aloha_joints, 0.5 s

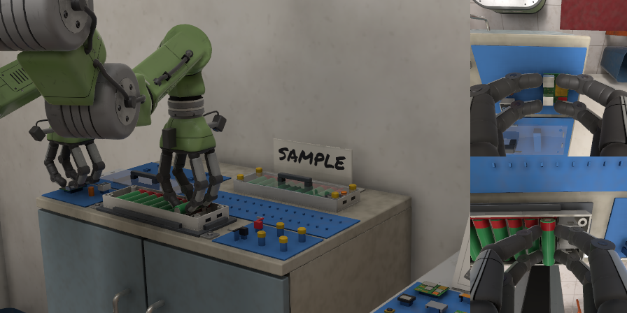R joints -21 -27 57 71 135 126 -114, 402 -71 35, -1 0 -100, 0 -100 0, 12, tips 18 -14 146, 18 14 146, -18 13 146, -18 -15 146. L joints 8 -17 30 91 132 131 34, 406 243 11, 0 0 -100, 1 100 0, 14, tips 18 15 131, 18 -15 130, -18 -15 131, -18 15 131. Torso joints 808. Base. Camera -505 -939 427, 74 63 -24, 64 -77 -4
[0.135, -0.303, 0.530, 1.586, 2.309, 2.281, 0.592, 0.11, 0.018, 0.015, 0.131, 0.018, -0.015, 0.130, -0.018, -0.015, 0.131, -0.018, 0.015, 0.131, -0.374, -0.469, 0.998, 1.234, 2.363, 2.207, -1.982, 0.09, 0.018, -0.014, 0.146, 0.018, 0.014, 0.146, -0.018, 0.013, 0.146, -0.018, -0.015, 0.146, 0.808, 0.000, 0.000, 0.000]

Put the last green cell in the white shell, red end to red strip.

[0.135, -0.304, 0.530, 1.587, 2.309, 2.281, 0.592, 0.11, 0.018, 0.015, 0.131, 0.018, -0.015, 0.131, -0.018, -0.014, 0.130, -0.018, 0.015, 0.131, -0.374, -0.469, 0.998, 1.234, 2.362, 2.207, -1.982, 0.13, 0.018, -0.017, 0.147, 0.018, 0.015, 0.147, -0.018, 0.015, 0.146, -0.018, -0.016, 0.146, 0.808, 0.000, 0.000, 0.000]
